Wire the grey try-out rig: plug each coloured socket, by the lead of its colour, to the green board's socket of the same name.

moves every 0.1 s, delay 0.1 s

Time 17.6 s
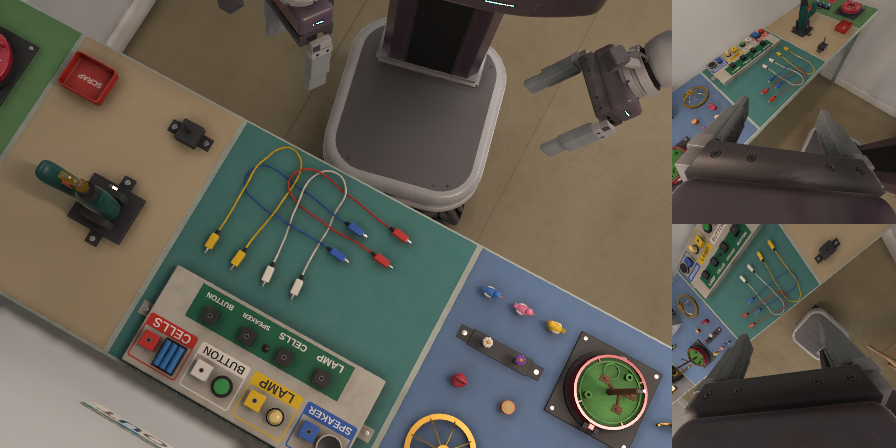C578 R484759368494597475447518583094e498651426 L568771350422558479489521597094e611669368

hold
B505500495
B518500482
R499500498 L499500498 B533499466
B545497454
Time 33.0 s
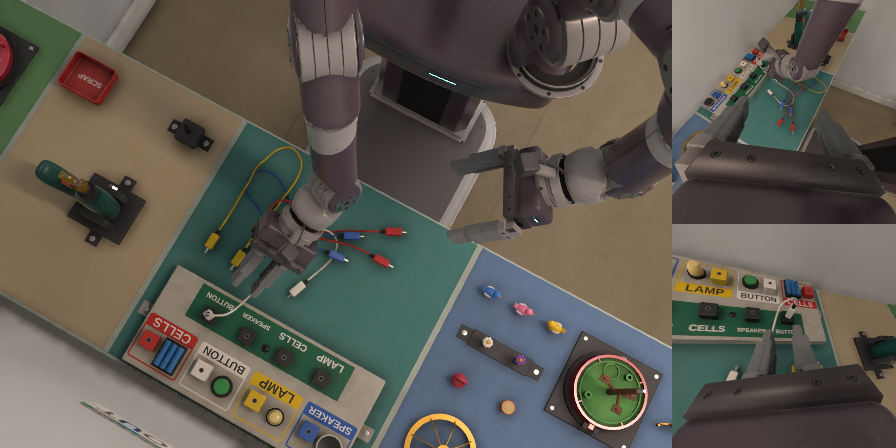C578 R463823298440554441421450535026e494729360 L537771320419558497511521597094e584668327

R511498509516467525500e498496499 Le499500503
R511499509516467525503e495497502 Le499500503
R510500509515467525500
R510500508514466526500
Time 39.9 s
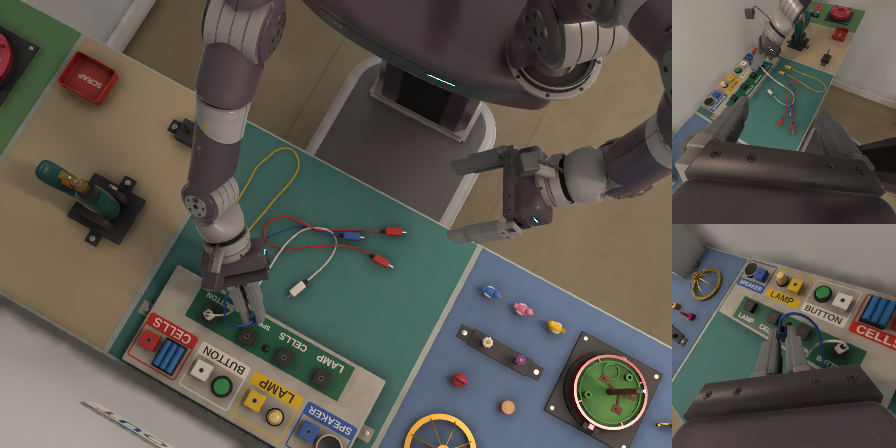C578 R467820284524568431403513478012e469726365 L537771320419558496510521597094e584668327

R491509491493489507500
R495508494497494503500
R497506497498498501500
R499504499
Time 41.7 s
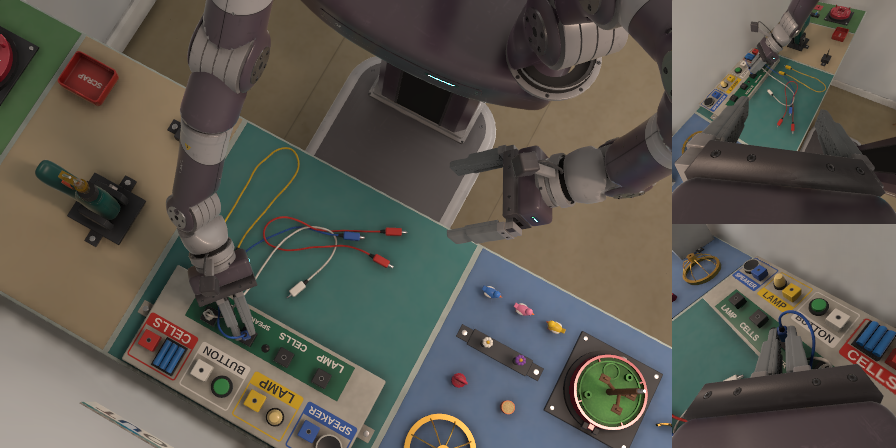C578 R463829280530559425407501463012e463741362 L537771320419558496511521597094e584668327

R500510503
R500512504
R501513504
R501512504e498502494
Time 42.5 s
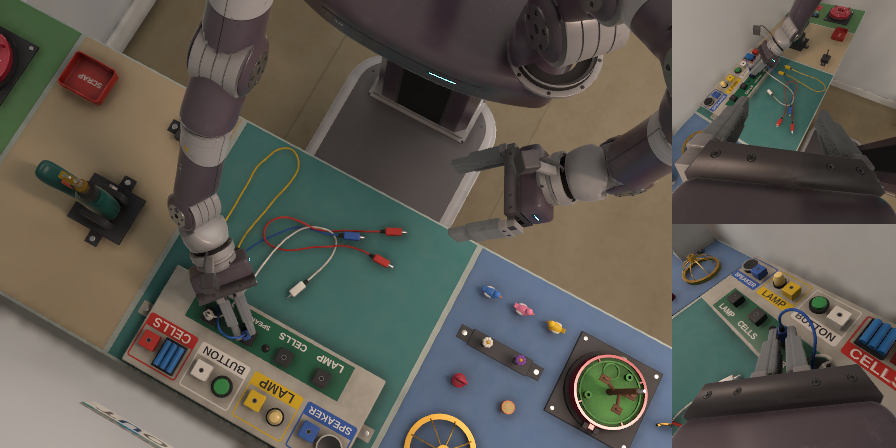C578 R463831280531556423407501463012e462743361 L538771320419558496510521597094e584669327

R501504503
R500500502
R500497502
hold
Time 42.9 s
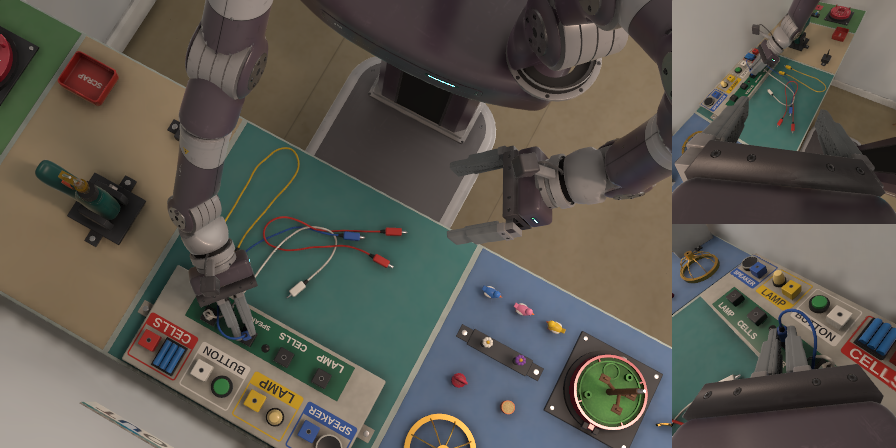C578 R463831280530559425407501463012e462742360 L537771320419558497511520597094e584669327

R500497502
hold
hold
R500497502500500500514
hold
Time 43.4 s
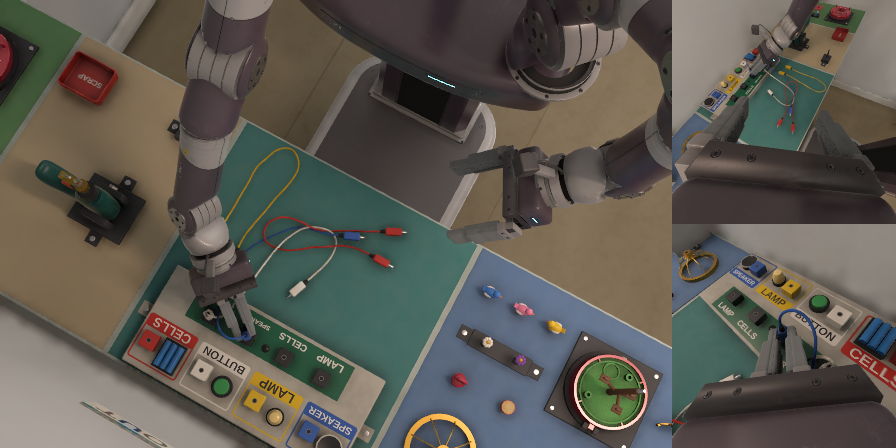C578 R463831279530560425407501464012e463741360 L537771320419558496510521597094e584668327

hold
hold
hold
R500498503
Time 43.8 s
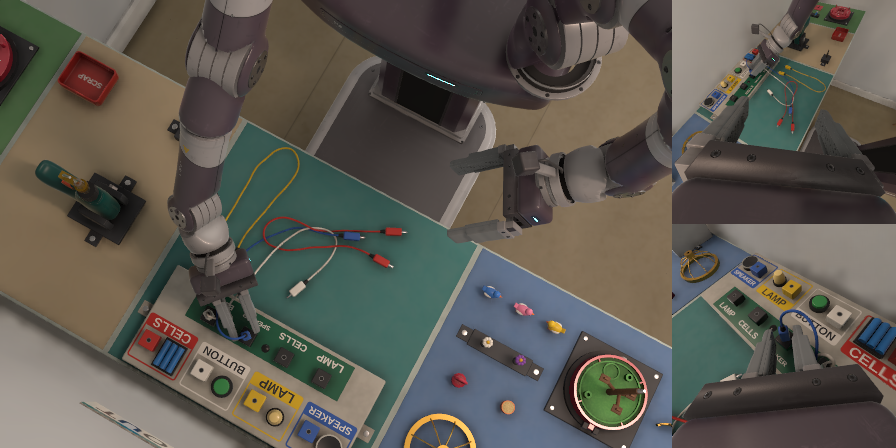C578 R463831280530560425407501464026e463741360 L537771320419558496511521597094e584668327

R500496507
R503492513501502499500
R507489519504505496500
R512487523508510491500
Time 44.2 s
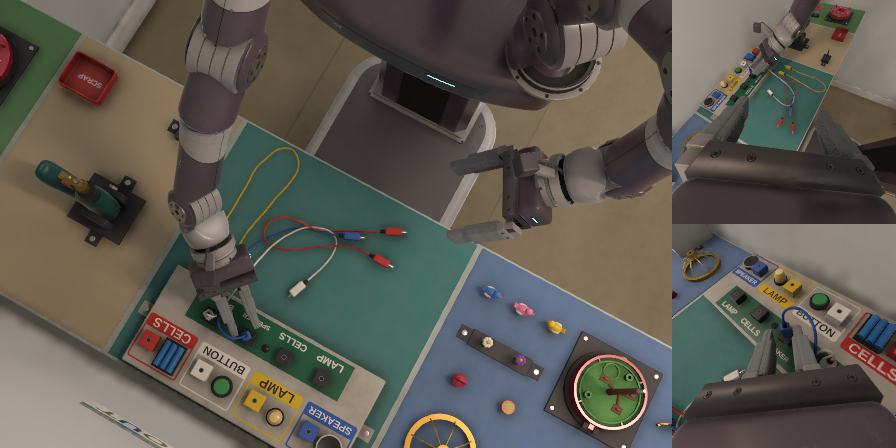C578 R464829283529560425406502465026e463738362 L537771320419558496511521597094e584668327

R517488525511515487500
R522491525515520482500e513468499 Le498499503
R525495523519525478503e512467490 Le499500504
R525497521520527476500
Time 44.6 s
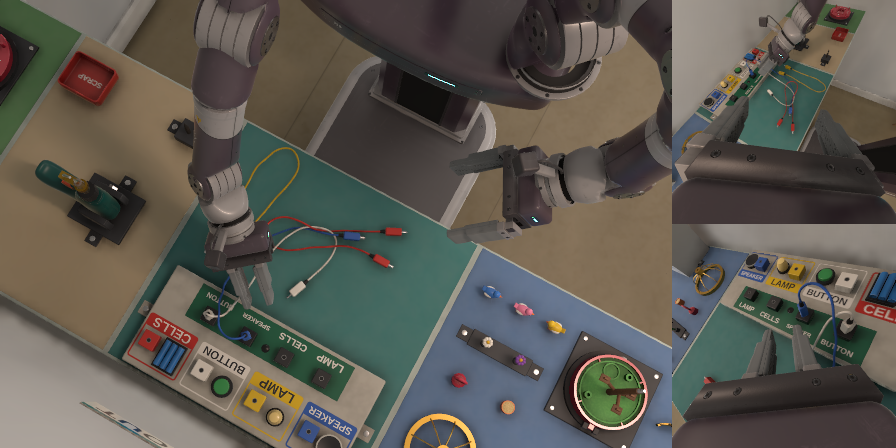C578 R471824293525567430404524489026e468725364 L537771320419558496511521597094e584668327

R526499519520527476500
R526501518521527476500
R526501516521527476500
R526502515521528476500
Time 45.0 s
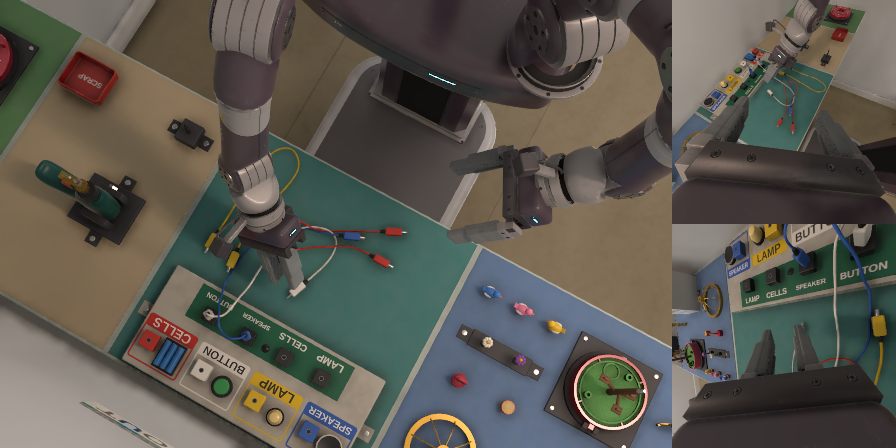C578 R481824302524579443423551539029e473714360 L537771320419558496511521597094e583669328

R526503515521528476500
R526504514520527475500
R525505513520527475500
R526506513521527476500
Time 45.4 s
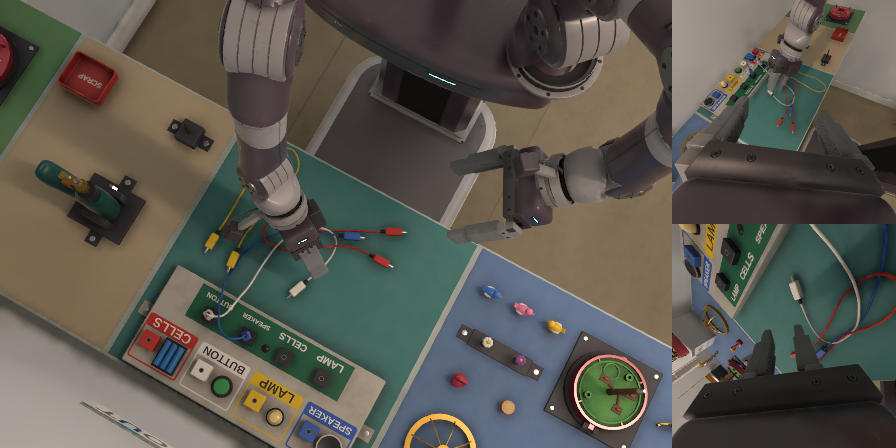C578 R493825308532585458469551580029e476710351 L537771320419558496510521597094e584669328

R525507512520527476500
R525509511519527477500
R524510510518524479500
R521510509515520482500
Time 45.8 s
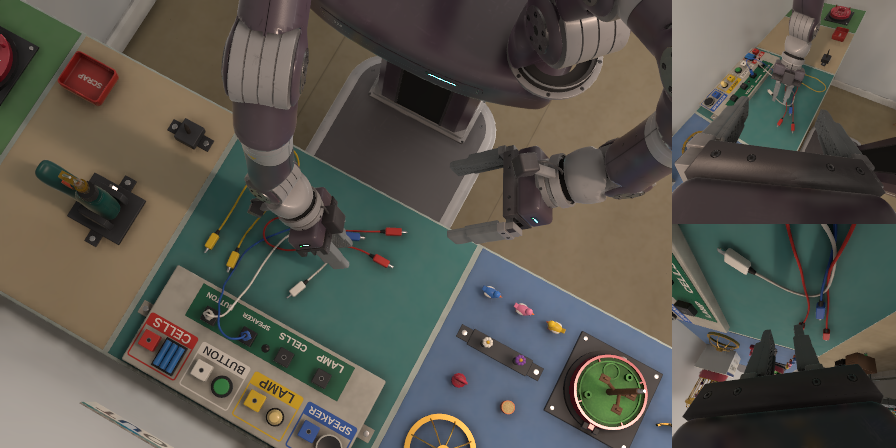C578 R504829313547583468521525595029e477713344 L537771320419558496510521597094e584669328

R517510506511515486500
R514510504507510491500
R510508503503506495500
R506505501501502498500
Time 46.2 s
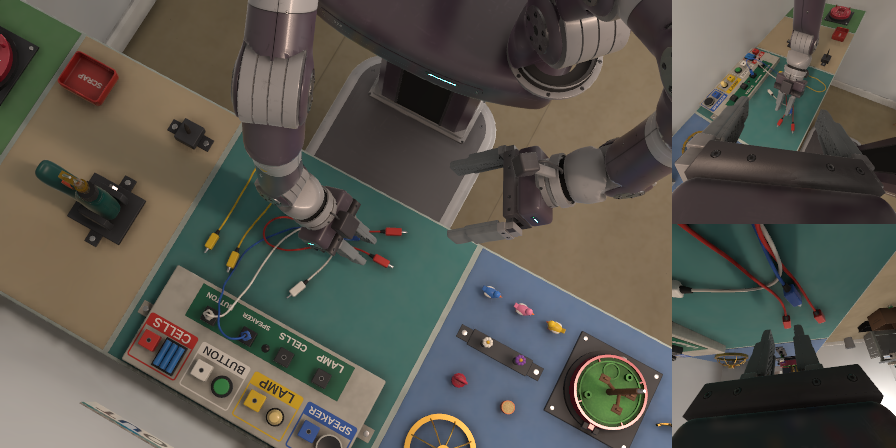C578 R512834315556578471546500589029e479720341 L537771320419558496510521597094e584669328

R503503501
R500501501500500500500
hold
hold
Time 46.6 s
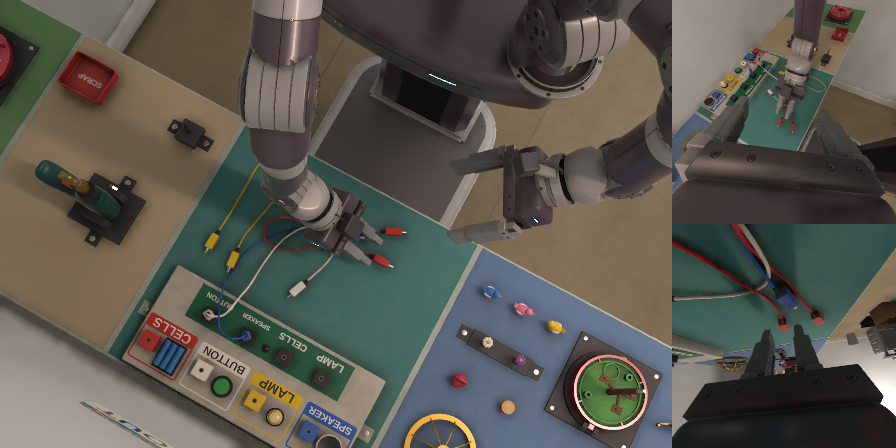C578 R514835315557577471548498588029e480722341 L537771320419558496510521597094e584669328

R500499501
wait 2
R502501499
R505504498
R508507497
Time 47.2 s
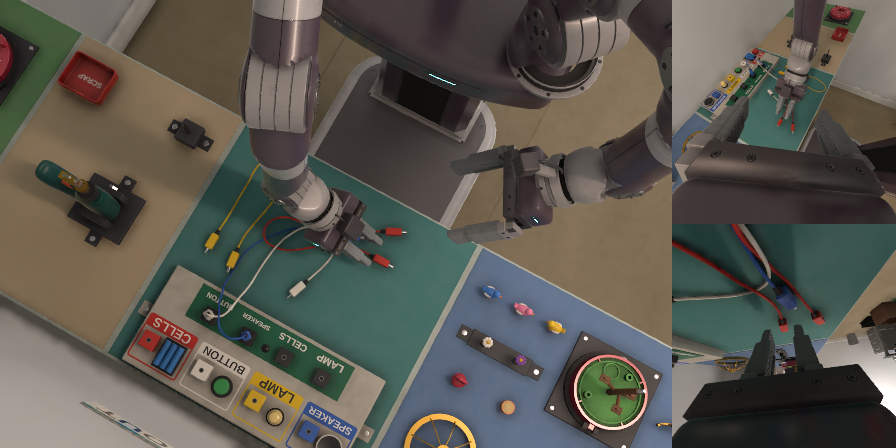C578 R514836315557577471548498588029e481723341 L537771320419558496510521597094e584669328

R508509496499500499500
R506509497
R504508499
R502506500
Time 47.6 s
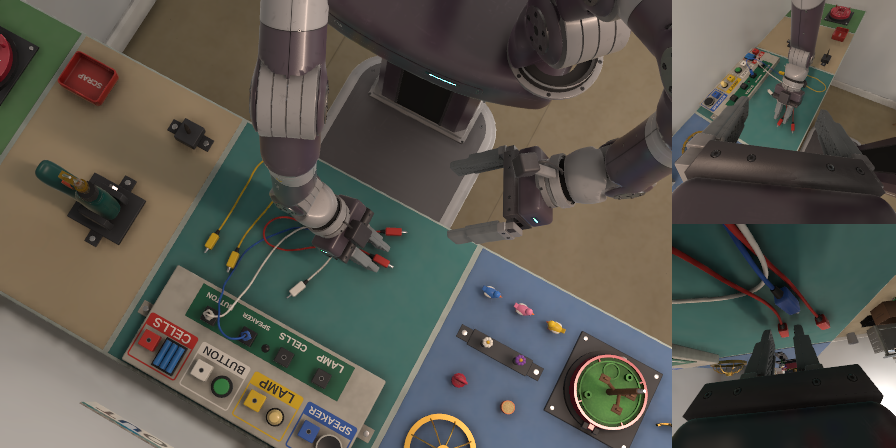C578 R517840313557576470548498588029e483727340 L537771320419558496510521597094e584669328

R501503500
hold
R501501501500500500471
hold
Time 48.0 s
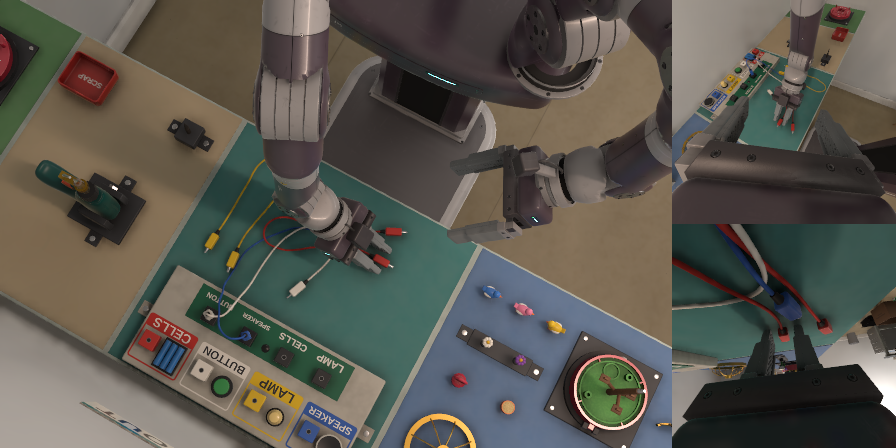C578 R518842313557576470548498588029e484729340 L537771320419558496511521597094e584669328

hold
R500501500
hold
hold
R499497499
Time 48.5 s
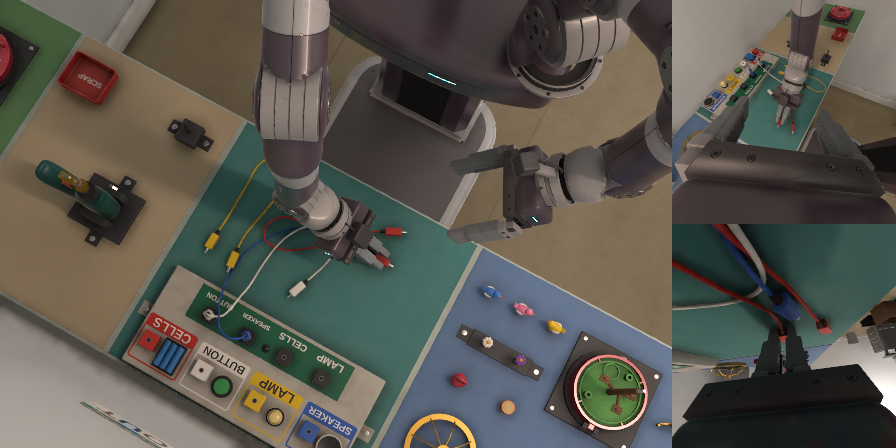C578 R518842313558576470548498588012e484729340 L537771320419558496511521597094e584669328

R498492498499499502500
R495485496496495505500
R491479493493490508500
R487476489489483513500
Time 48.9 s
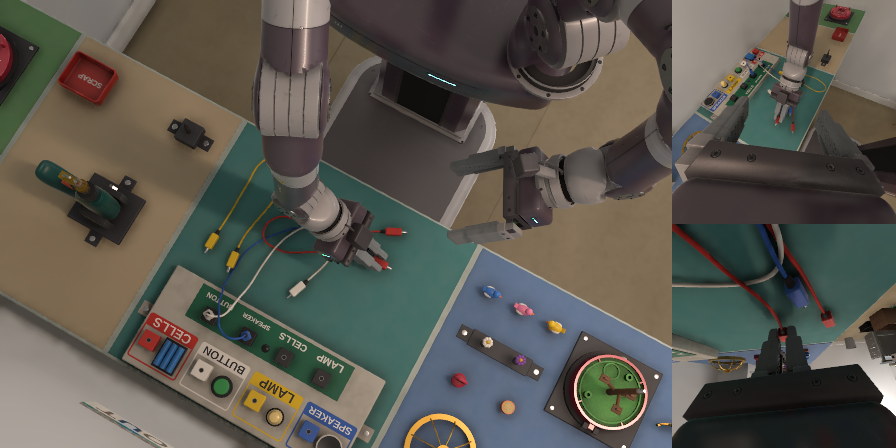C578 R516837311555578470543505590012e484725340 L537771320419558496511521597094e584669328

R483475485484478518500
R480478482481474522500
R479481480479471524500
R479484480479470525500
